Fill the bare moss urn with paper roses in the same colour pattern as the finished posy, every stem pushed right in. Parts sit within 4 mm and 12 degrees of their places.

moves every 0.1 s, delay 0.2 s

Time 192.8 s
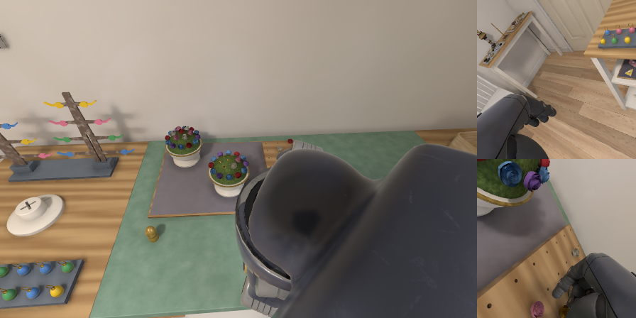C543 R545639381533594510470500595018t515524624i515570625m506544574r490540566l479539559e516634294 L361584183500600500586500450096t515512623i521394624m504394625r487393622l472396602e424586133 E440543

R501506499
R501512499
R501514500
R501512500
hold
hold
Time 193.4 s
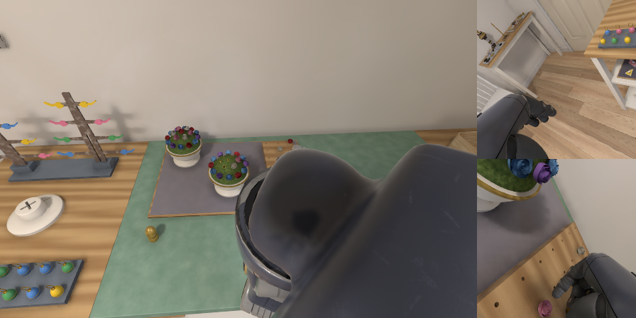C543 R545644381533594510470500595018t515524624i515570625m506544574r490540566l479539559e516634291 L361584183500600500586500450096t515512623i521394624m504394625r487393622l472396602e425586133 E440543

R500500500
Rt500504500i500496500
hold
Ri500496500
Rt500503500i500496500
Rt500503500i500496500
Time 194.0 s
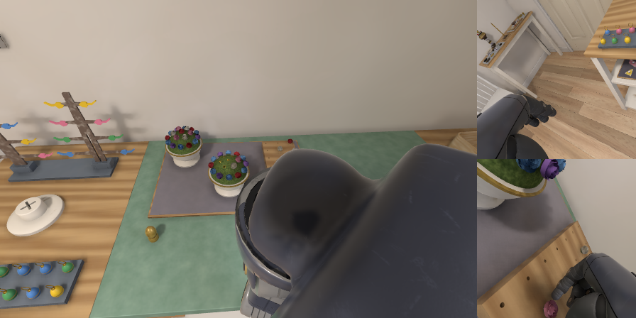C543 R545645381533594510470500595013t515527624i515567625m506544574r490540566l479539559e516635290 L361584183500600500586500450096t515512623i521394624m504394625r487393622l472396602e425586133 E440543

Ri500496500
Rt500503500
Rt500501500i500498499m500500499r500500499
R501497500m500500498r500500498l500500499
R501493500t500502499i500497499m500500497r500500497l500500498
R501487500t500503499
